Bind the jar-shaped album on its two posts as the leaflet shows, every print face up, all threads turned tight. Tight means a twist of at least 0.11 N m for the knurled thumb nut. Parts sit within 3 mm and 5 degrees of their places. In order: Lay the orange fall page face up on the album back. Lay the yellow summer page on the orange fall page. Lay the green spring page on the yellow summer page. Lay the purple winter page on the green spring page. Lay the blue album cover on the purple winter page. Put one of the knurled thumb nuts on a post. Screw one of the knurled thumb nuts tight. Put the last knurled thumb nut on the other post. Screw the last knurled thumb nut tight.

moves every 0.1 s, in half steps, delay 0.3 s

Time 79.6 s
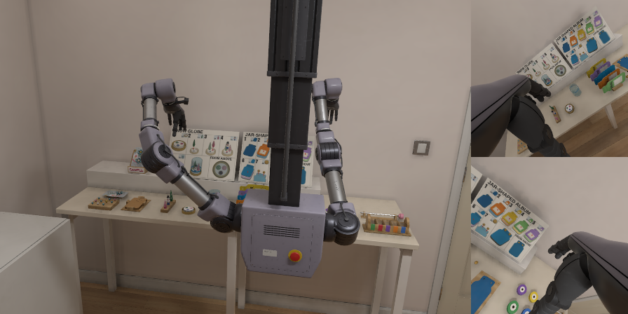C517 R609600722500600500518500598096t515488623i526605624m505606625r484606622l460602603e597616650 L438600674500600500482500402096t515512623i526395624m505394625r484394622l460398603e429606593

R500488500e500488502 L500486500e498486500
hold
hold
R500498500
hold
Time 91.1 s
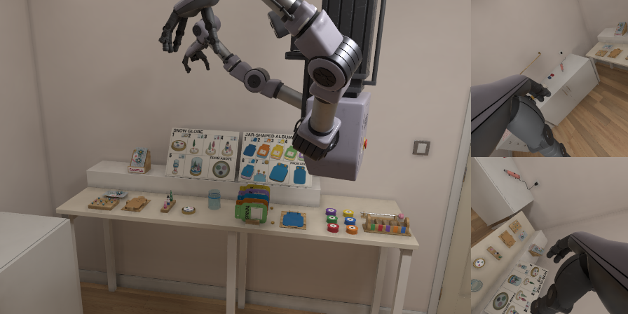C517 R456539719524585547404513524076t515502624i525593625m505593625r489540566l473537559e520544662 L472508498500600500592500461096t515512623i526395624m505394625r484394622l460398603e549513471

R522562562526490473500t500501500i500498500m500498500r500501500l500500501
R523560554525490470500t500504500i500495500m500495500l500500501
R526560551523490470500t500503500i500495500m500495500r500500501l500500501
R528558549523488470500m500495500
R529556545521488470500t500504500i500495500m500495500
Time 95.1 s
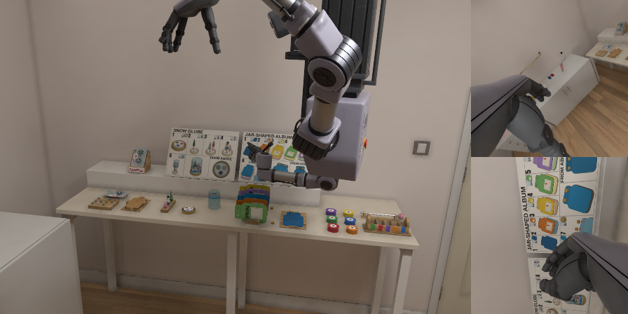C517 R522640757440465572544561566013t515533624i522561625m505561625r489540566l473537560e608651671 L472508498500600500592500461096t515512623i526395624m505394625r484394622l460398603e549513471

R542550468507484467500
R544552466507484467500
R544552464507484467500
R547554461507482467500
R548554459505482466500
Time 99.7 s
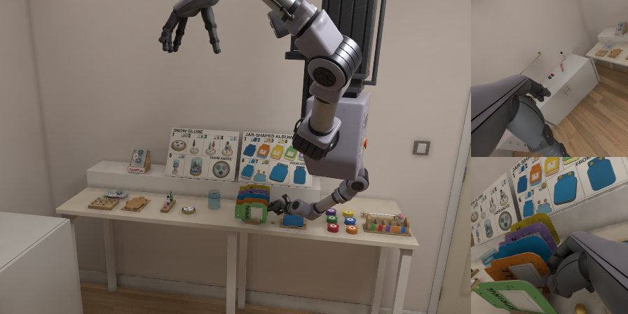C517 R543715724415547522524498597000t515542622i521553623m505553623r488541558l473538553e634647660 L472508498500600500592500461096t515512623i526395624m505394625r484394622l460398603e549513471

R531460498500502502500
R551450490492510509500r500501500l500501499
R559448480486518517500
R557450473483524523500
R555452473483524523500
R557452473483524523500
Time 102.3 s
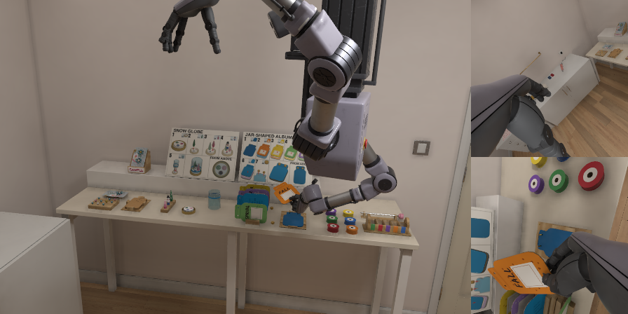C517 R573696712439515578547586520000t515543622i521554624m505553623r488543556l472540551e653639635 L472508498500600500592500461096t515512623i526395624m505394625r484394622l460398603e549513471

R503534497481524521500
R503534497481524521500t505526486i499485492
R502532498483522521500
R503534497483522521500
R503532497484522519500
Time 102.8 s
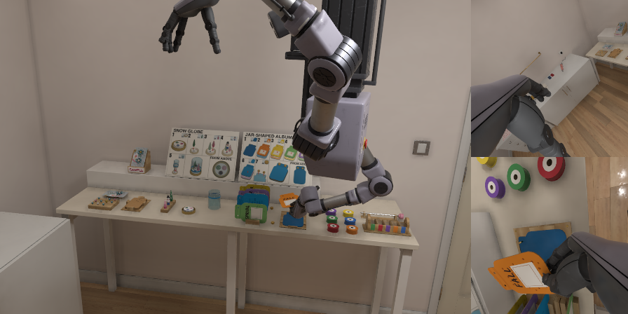C517 R574704711455518588529596495000t515543622i521554624m505553623r488543556l472540551e649642634 L472508498500600500592500461096t515512623i526395624m505394625r484394622l460398603e549513471

R500524498486516516500
R500516500490510510500
R502508500495506505500
hold
hold
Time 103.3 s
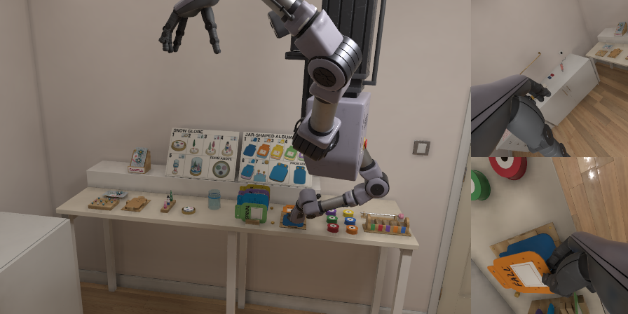C517 R575713711469525592508597477000t515543622i521554624m505553623r488543556l472540551e646644635 L472508498500600500592500461096t515512623i526395624m505394625r484394622l460398603e549513471

hold
R500506498502498498500
R503514497
R503516497504498499500
R501516496
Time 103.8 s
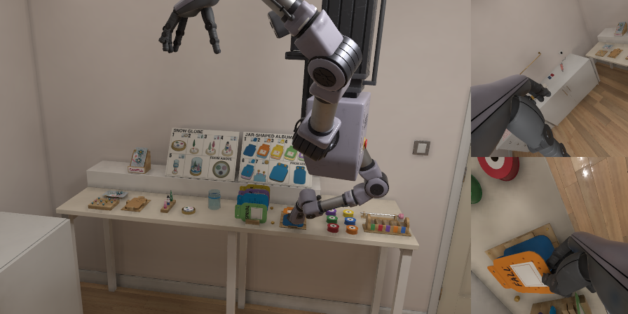C517 R576714711471526592505597474000t515543622i521554624m505553623r488543556l472540551e646644635 L472508498500600500592500461096t515512623i526395624m505394625r484394622l460398603e549513471

R501514496502500498500
R500510498
R500508500
R500508500
R500510500
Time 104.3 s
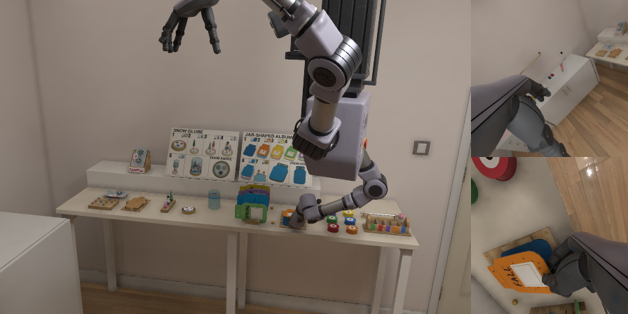C517 R576718710470524593507597477000t515543622i521554624m505553623r488543556l472540551e645645634 L472508498500600500592500461096t515512623i526395624m505394625r484394622l460398603e549513471

R500512500
R500510500
hold
hold
hold
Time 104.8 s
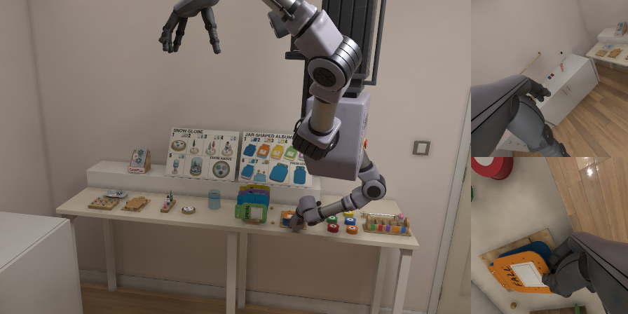C517 R576721710470524593507597477000t515543622i521554624m505553623r488543556l472540551e643646634 L472508498500600500592500461096t515512623i526395624m505394625r484394622l460398603e549513471

R500496502496500501500t502514494i499492497m500495497
R501494504489500502500t500499500i500499500m500499500
R501492506485500503500i500501500m500501500
R499494504485500503500t500501500i500500499m500499500
R501494504485500503500t500501500m500500499
R501496504483500503500i500501500m500501500
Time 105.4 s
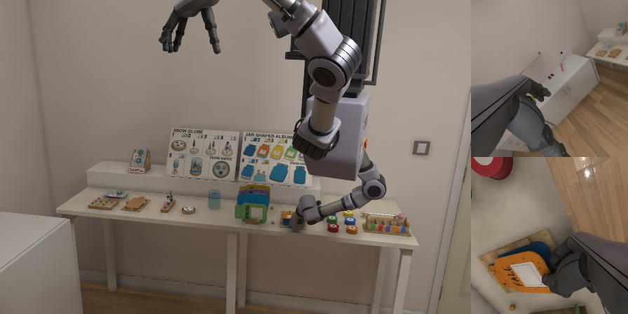C517 R576720710470527592506596474000t515542623i521555624m505554623r488543556l472540551e644645635 L472508498500600500592500461096t515512623i526395624m505394625r484394622l460398603e549513471

R501500504479500504500t500499499i500502500m500502499
R499504504474500505500i500503501m500502500
R499504504472500504500i500501500m500502500
R500506502472500504500m500501500
R499506496477500503500i500498500m500499500
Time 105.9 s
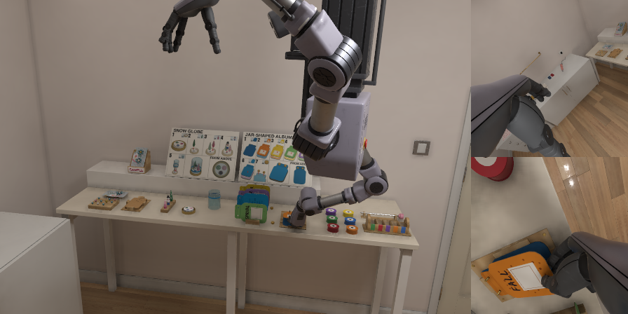C517 R576720711469540586503591459001t515540623i521556624m505556623r488543556l472540551e648643641 L472508498500600500592500461096t515512623i526395624m505394625r484394622l460398603e549513471

R498506489483500503500i500498500m500499500
R496504479
R494500470500500500500
R494490470513500497500
R495480476521500496500m500499500
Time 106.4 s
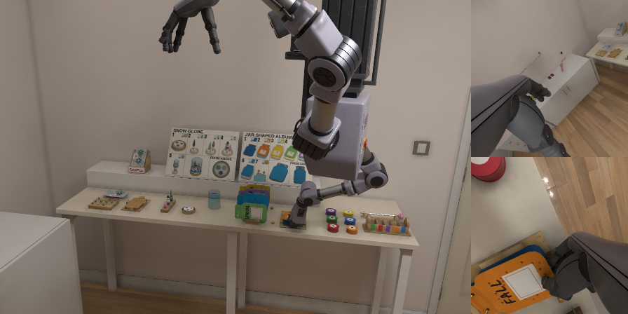C517 R576722710467557576500580440003t515539622i521556624m505557623r488543556l472540551e650639652 L472508498500600500592500461096t515512623i526395624m505394625r484394622l460398603e549513471

R496478481521500496500t500498501i500501500m500500501r500499502l500499502
R497482487517500497500t500496501i500503501m500502501r500499505l500499504
R499490494511500498500t500496501i500504501m500503501r500499505l500499504
R500496498t500496501m500503501r500499505l500499505
Ri500502501r500499505l500499504
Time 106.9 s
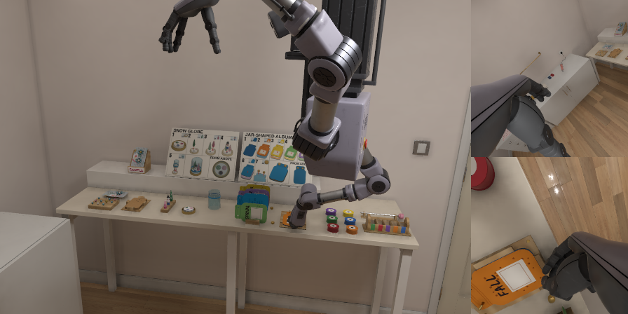C517 R575719703468549581502586449003t515539622i521556624m505556624r488543556l472540551e649642639 L472508498500600500592500461096t515512623i526395624m505394625r484394622l460398603e549513471

Rr500498504l500499504
R500500502502500500500r500499503
R501496506505494495500
R500492510510488490500
R498488518515482487500
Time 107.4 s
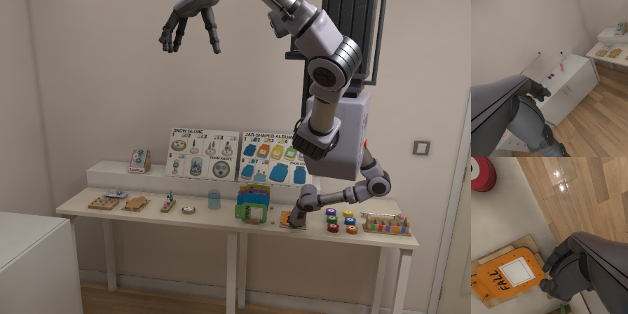C517 R574717703469545583503588453011t515534624i522560625m505560625r489541565l473538558e648642636 L472508498500600500592500461096t515512623i526395624m505394625r484394622l460398603e549513471

R499486522518478483500
R501484525521474480500
R501486525523474480500
R501486525523474480500
R498484526521474480500
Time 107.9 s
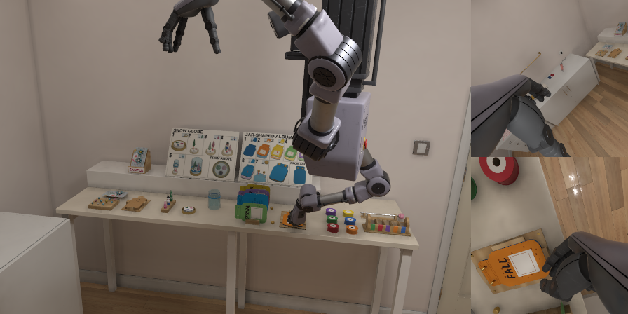C517 R574714706462540584517592464012t515533624i522560625m505560625r489540566l473538559e648643636 L472508498500600500592500461096t515512623i526395624m505394625r484394622l460398603e549513471

R500484527521474480500
R500484527520476482500
R501484525520476482500
R499486524523474480500
R498488526523474480500
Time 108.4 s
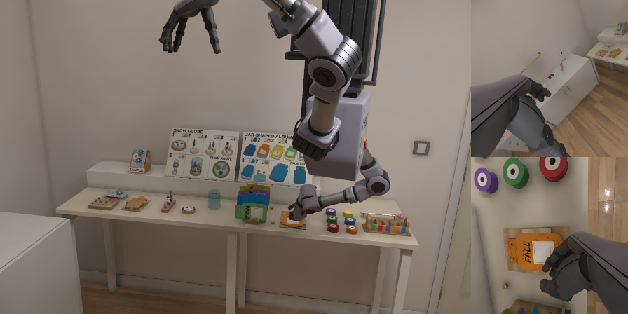C517 R573710713448532580540591490012t515533624i522560625m505560625r489540566l473538559e649642639 L472508498500600500592500461096t515512623i526395624m505394625r484394622l460398603e549513471

R497488526521474480500
R497488526520474482500
R497490526520474482500
R496492528523476480500
R496494528523474480500
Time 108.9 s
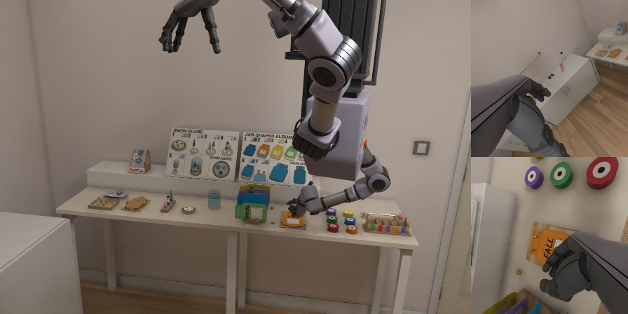C517 R573706720436527571555581518012t515533624i522560625m505560625r489540566l473538559e650641644 L472508498500600500592500461096t515512623i526395624m505394625r484394622l460398603e549513471

R494494527520474482500
R494494529521474480500
R492494529521474480500
R494494527520474482500
R494494527522474482500
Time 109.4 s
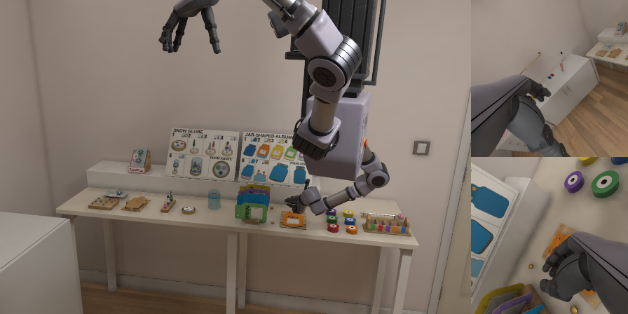C517 R571704727424527560560565547012t515533624i522560625m505560625r489540566l473538559e651638652 L472508498500600500592500461096t515512623i526395624m505394625r484394622l460398603e549513471

R494494527523476480500
R492492527521476480500
R492492529521474480500
R492494529521474480500
R490496529520474482500
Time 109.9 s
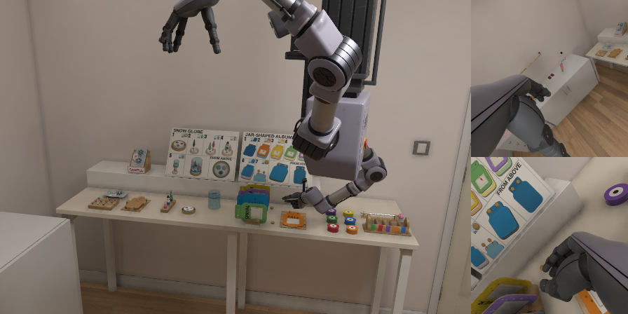C517 R569703734417531547556541572012t515533624i522560625m505560625r489540566l473538559e651636661 L472508498500600500592500461096t515512623i526395624m505394625r484394622l460398603e549513471

R482498529520474482500
R471500533521474480500
R460502534521474480500
R456506532518476481500
R466506524513482486500
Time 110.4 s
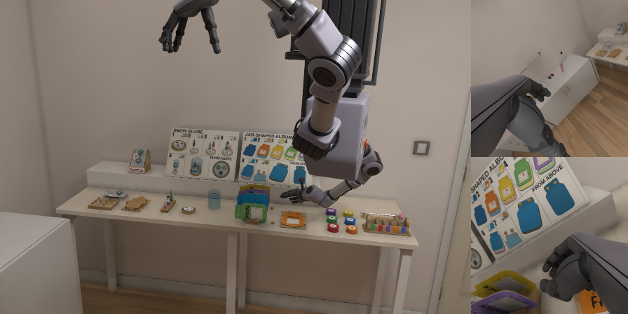C517 R565702741414538533541517590012t515533624i522560625m505560625r489540566l473538559e650632671 L472508498500600500592500461096t515512623i526395624m505394625r484394622l460398603e549513471

R476504515508488491500
R488502508505494495500
hold
hold
hold
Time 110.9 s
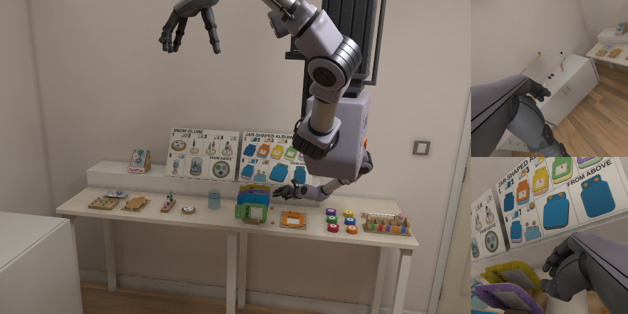C517 R556703747414546523525498597012t515533624i522560625m505560625r489540566l473538559e642634678 L472508498500600500592500461096t515512623i526395624m505394625r484394622l460398603e549513471

R485504503
R468510505
R464512507
R472512506i500498500m500499501
R485506505i500499500m500501500
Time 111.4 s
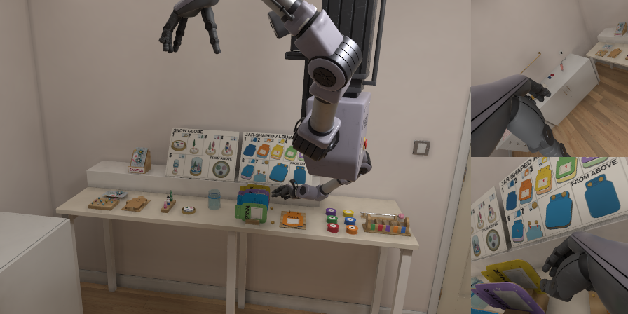C517 R554704748415547522524497597012t515533624i522560625m505560625r489540566l473538559e641635678 L472508498500600500592500461096t515512623i526395624m505394625r484394622l460398603e549513471

Rt501507498i500496498m500497498r500500499
R502500502t500500501i500498500m500498500r500499500
Rt500502501i500496501m500496501r500500501
R500500502t500501501i500498501m500497501r500500501
Rt500504500i499494500m500495500
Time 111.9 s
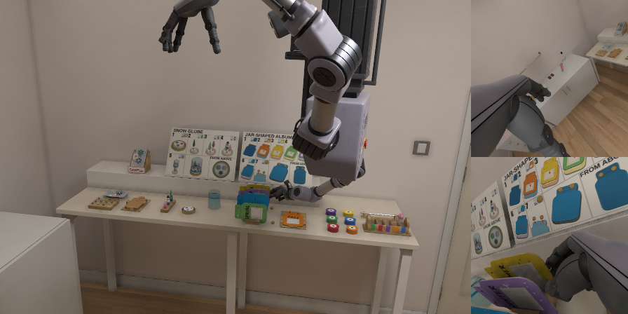C517 R548706749415547523524497597009t515535624i521558625m505559625r489540566l473538559e635639678 L472508498500600500592500461096t515512623i526395624m505394625r484394622l460398603e549513471

Rt500505500m500494500
Rt500505500
R502496500t500506498i500495498m500497498r500500499
R515482497498502502500t502519491i499489495m500491494r500500497l500500498
R530468492497504503500t504531484i499483492m500486490
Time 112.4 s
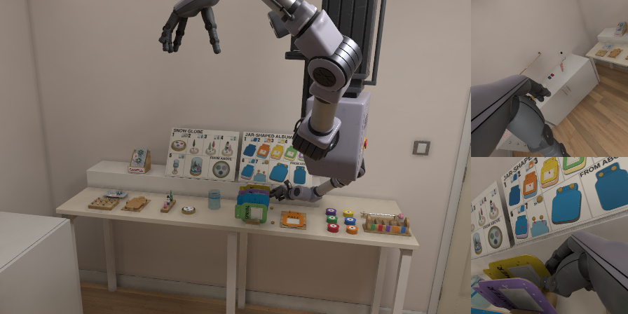C517 R548706750415547523524497597000t515538625i521553626m505554626r489540566l473538559e635639678 L472508498500600500592500461096t515512623i526395624m505394625r484394622l460398603e549513471

R545470483492512510500t505533482i499482491m500485490r500500497l500500497
R552480474486518517500t505532483m500485491r500500497
R555492471483522521500r500500497l500500498
R557494473483524523500r500500497l500500498
R555494471480524524500r500500497l500500498
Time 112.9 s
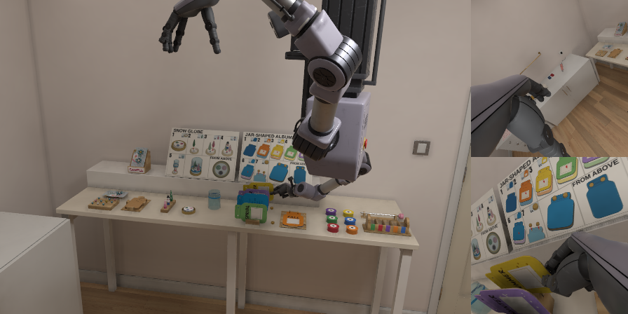C517 R554700748414545525528501596000t514541623i521551625m505552625r489540563l473538557e642634677 L472508498500600500592500461096t515512623i526395624m505394625r484394622l460398603e549513471

R553496472480524524500
R545498473481526523500r500501497l500501498
R533500472483524523500
R520504474483524523500
R509508475483524523500t506531484r500501499l500501498
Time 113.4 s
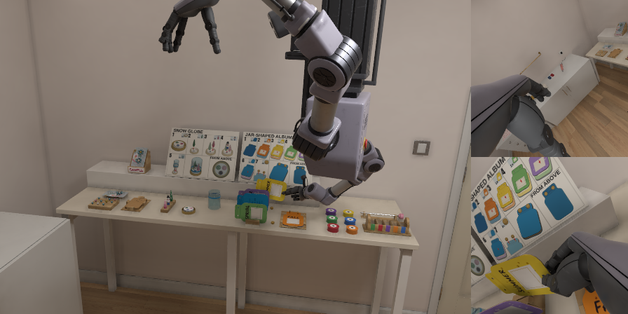C517 R569698741413532537545525586000t514541623i521551625m505552624r489540559l473538554e653629672 L472508498500600500592500461096t515512623i526395624m505394625r484394622l460398603e549513471

R502510474481524523500
R499510475481524523500
R499510475483524523500
R499510475483524523500
R499510475481524523500
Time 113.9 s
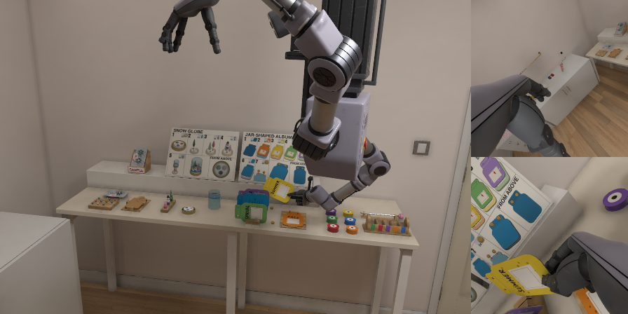C517 R575699734417522552555548568000t515541623i521551625m505552624r488542556l472539551e655631663 L472508498500600500592500461096t515512623i526395624m505394625r484394622l460398603e549513471

R499510475481524521500
R500512473481524521500
R498512473481524523500
R499512477483524523500
R499514477483524523500
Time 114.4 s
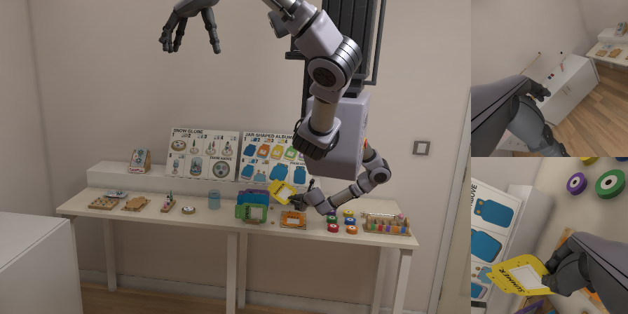C517 R575701728427516566556570545000t515541623i521551625m505552624r488542556l472540551e654636653 L472508498500600500592500461096t515512623i526395624m505394625r484394622l460398603e549513471

R499516475481522521500
R497516475481524523500
R497516475481524523500
R499518477481524521500
R499518477481524523500
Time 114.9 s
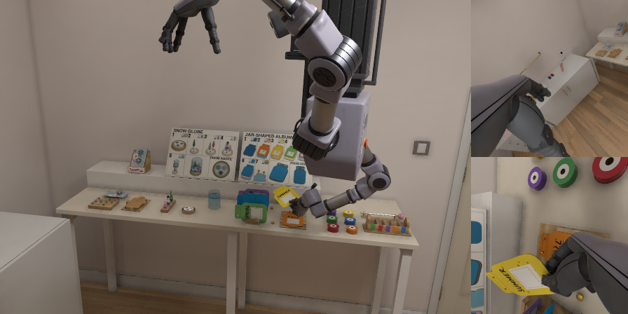C517 R575705722440515579547586519000t515541623i521552625m505552624r488542556l472540551e651640645 L472508498500600500592500461096t515512623i526395624m505394625r484394622l460398603e549513471

R499518477483524523500
R499520477481522521500
R499520475481522521500
R499518477481524521500
R498516479484522519500t506531483i498481491m500486492r500501499l500501500
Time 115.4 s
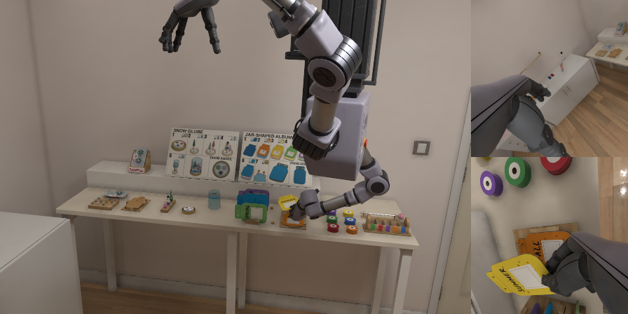C517 R575710716456518588528596494000t515541623i521552625m505552624r488542556l472540551e648643638 L472508498500600500592500461096t515512623i526395624m505394625r484394622l460398603e549513471

R497514485488516516500
R500510490492510510500
R501504494495504505500
hold
hold
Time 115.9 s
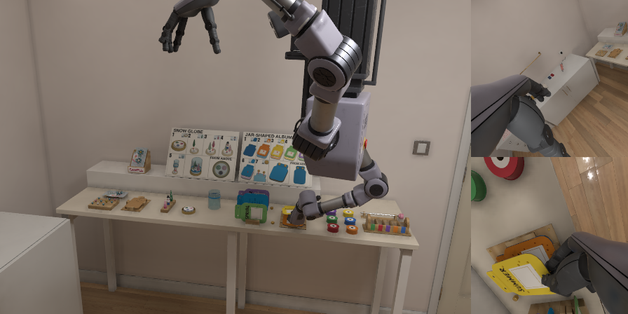C517 R575715710470525592508597476000t515541623i521552626m505552624r488543555l472540551e646644634 L472508498500600500592500461096t515512623i526395624m505394625r484394622l460398603e549513471

hold
R500504500500504498500
R498508500502508498500
R496510499502510498500
R498510500502508498500
R500510500
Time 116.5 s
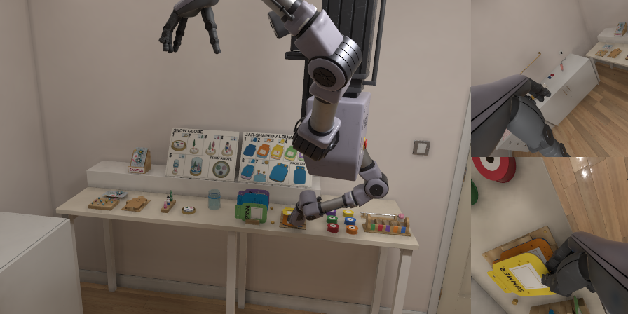C517 R576716710472527592506596474000t515541623i521552626m505552624r488543555l472540551e645645634 L472508498500600500592500461096t515512623i526395624m505394625r484394622l460398603e549513471

R500508500500502500500
R500508500
R500510500
R500512500
R500514500
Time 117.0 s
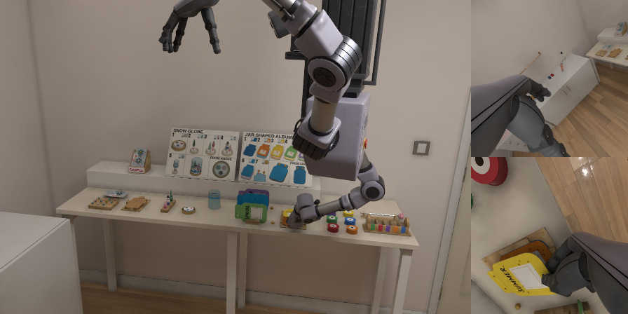C517 R576718710477526594505597475000t515541623i521552626m505552624r488543555l472540551e642647633 L472508498500600500592500461096t515512623i526395624m505394625r484394622l460398603e549513471

Rt506531484i498479490m500487493
hold
hold
R502498502494500501500t503516494i499489496m500493497
R501494504489500502500t500501500i500501500m500499500
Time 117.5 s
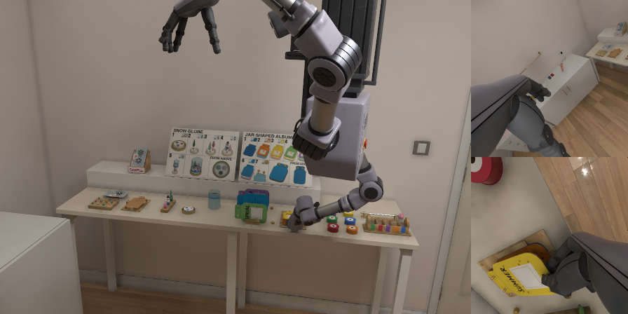C517 R576721710478526594505597475000t515541623i521552626m505552624r488543555l472540551e640647633 L472508498500600500592500461096t515512623i526395624m505394625r484394622l460398603e549513471

R501492506487500503500t500500499m500501500
R499494504485500503500t500502499i500500499m500500499
R501494506483500503500t500502499i500499500
R499494504483500503500t500501500i500500499m500500499
R499498504479500504500t500497500i500504500m500503500
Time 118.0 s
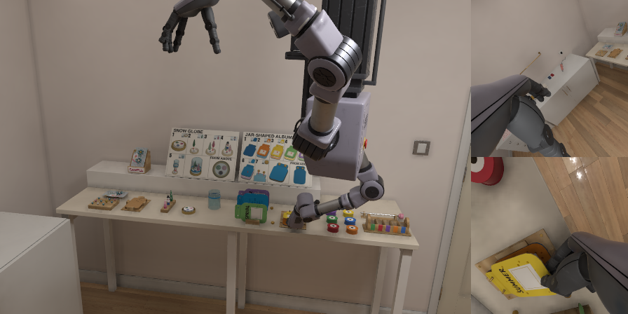C517 R576721710477532592503595468000t515539624i521553626m505553625r488543555l472540551e642646635 L472508498500600500592500461096t515512623i526395624m505394625r484394622l460398603e549513471

R499504504474500505500t500493500i501512501m500507500r500499503l500499503
R501504504472500504500t500492500i501509500m500508500r500497506l500499504
R502504502474500505500t500496500i500504499m500505500r500498508l500499504
R498504498479500504500t500500501i500499499m500501501r500498506l500499504
R498506489483500503500i500498500r500500505l500499504
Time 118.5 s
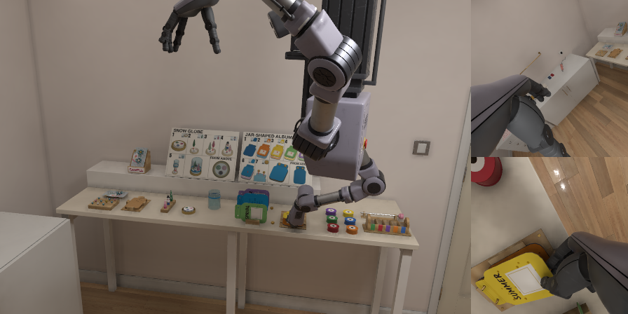C517 R576721711476547585500587451006t515536624i521558626m505556625r488543556l472540551e646644644 L472508498500600500592500461096t515512623i526395624m505394625r484394622l460398603e549513471

R495504476m500499500l500499504
R494500470500500500500
R494488470511500498500l500499501
R497476477521500496500
R498476481523500497500
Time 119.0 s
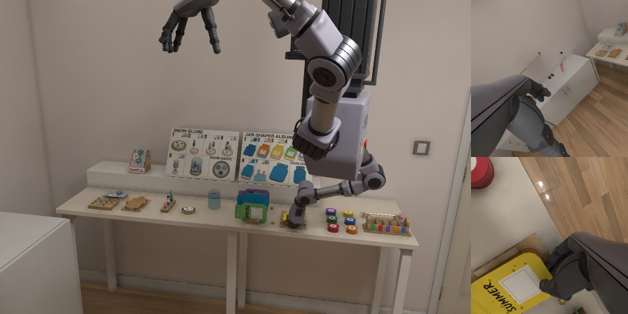C517 R575722708474560576498578438013t515533625i522561625m505561626r489540565l473538558e648641650 L472508498500600500592500461096t515512623i526395624m505394625r484394622l460398603e549513471

R497482487517500496500
R499488494511500498500
hold
R500500500
hold
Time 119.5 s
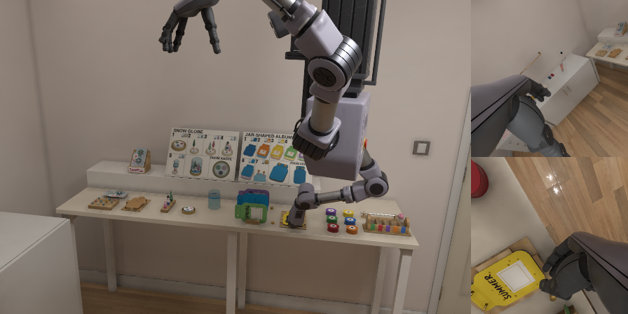C517 R574717703476549583501586449013t515533625i522561625m505560625r489540566l473537559e646644636 L472508498500600500592500461096t515512623i526395624m505394625r484394622l460398603e549513471

hold
hold
R500498502503496495500
R500496502508488490500
R498496502513482486500
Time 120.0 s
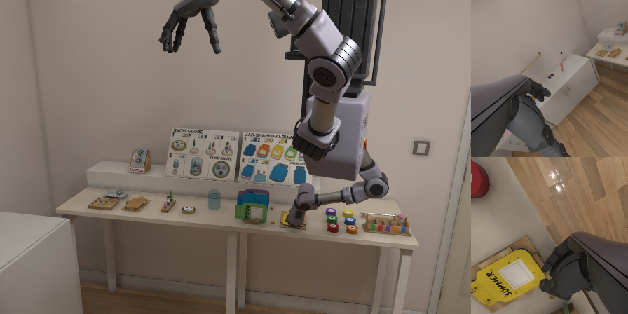C517 R574717702476548584500587451013t515533625i522561625m505560625r489540566l473537559e646644635 L472508498500600500592500461096t515512623i526395624m505394625r484394622l460398603e549513471

R498494502518478483500
R495492503520474482500
R495492505520474482500
R497492505520474482500
R497492505520474482500
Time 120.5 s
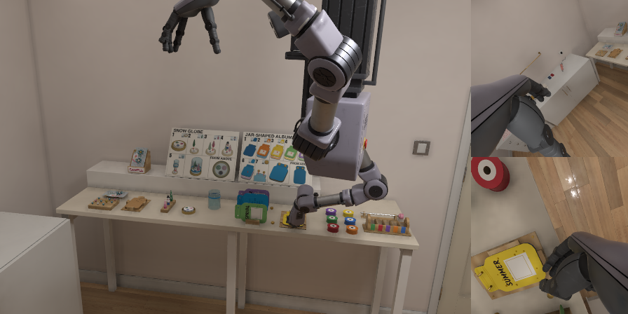C517 R573715703468541585517591462013t515533625i522561625m505560625r489540566l473537559e644645632 L472508498500600500592500461096t515512623i526395624m505394625r484394622l460398603e549513471

R499492504518476481500
R497492503518476481500
R495494503520474482500
R497494505520474482500
R497494505520474482500
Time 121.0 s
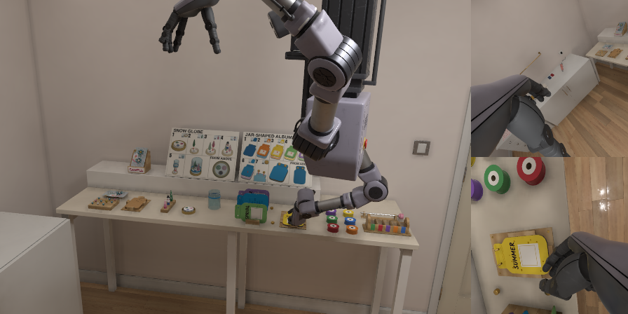C517 R572713704454533583539591485013t515533625i522561625m505560625r489540566l473537559e643645628 L472508498500600500592500461096t515512623i526395624m505394625r484394622l460398603e549513471

R497496505518474481500
R495496505518474481500
R494496507520476482500
R492498507520474482500
R492500507518474481500
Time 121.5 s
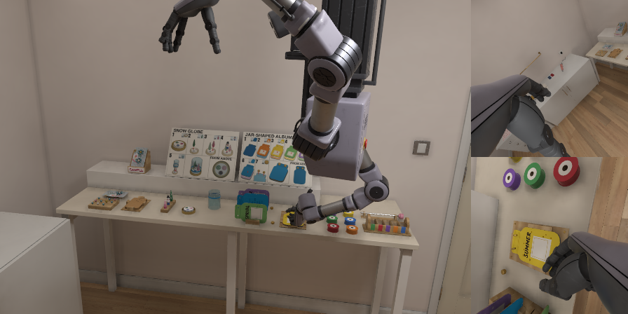C517 R570711705440528575555583513013t515533625i522561625m505560625r489540566l473537559e644645628 L472508498500600500592500461096t515512623i526395624m505394625r484394622l460398603e549513471

R492500507518474481500
R492500507520474482500
R492502507520474482500
R490502508518474481500
R490502508518476481500
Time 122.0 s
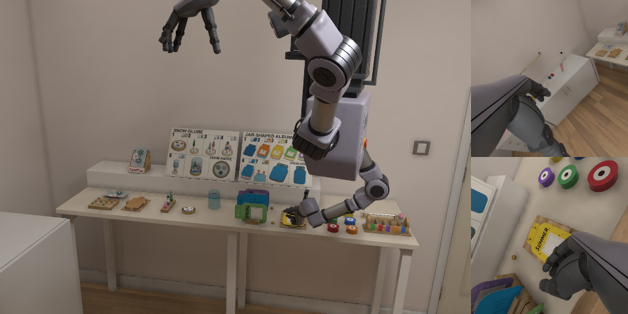C517 R567711707428527564562567541013t515533625i522561625m505560625r489540566l473537559e645644630 L472508498500600500592500461096t515512623i526395624m505394625r484394622l460398603e549513471

R490500508520474482500
R491502506520474482500
R492502509518474481500
R490500508518474481500
R490500508518474481500
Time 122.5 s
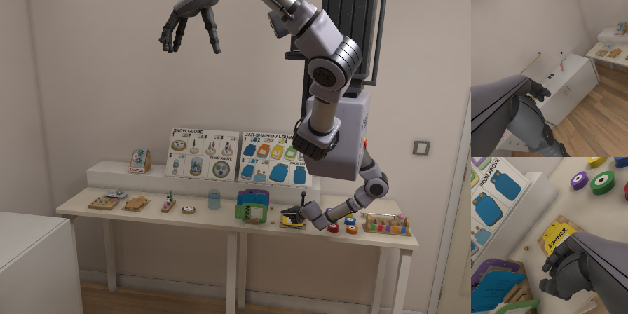C517 R565711708419530551559546567013t515533625i522561625m505560625r489540566l473537559e646644636 L472508498500600500592500461096t515512623i526395624m505394625r484394622l460398603e549513471

R488502508518474481500
R484502509520474482500
R475504511520474482500
R465508511518474481500
R459512512518476481500
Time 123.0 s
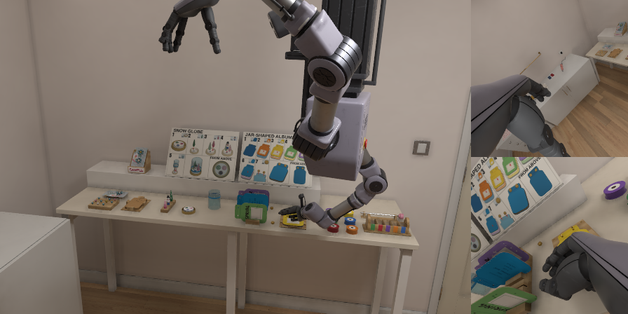C517 R561712709414537537546523585013t515533625i522561625m505560625r489540566l473537559e647643643 L472508498500600500592500461096t515512623i526395624m505394625r484394622l460398603e549513471

R456512513516478483500
R465508511511482486500
R476506507508488491500
R489504504505494497500
hold
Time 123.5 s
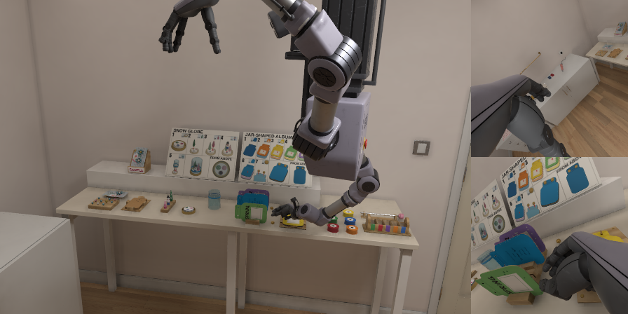C517 R551715712414545524528502596013t515533625i522561625m505560625r489540566l473537559e642645650 L472508498500600500592500461096t515512623i526395624m505394625r484394622l460398603e549513471

hold
hold
R484504501
R467510503502500498500
R462512506
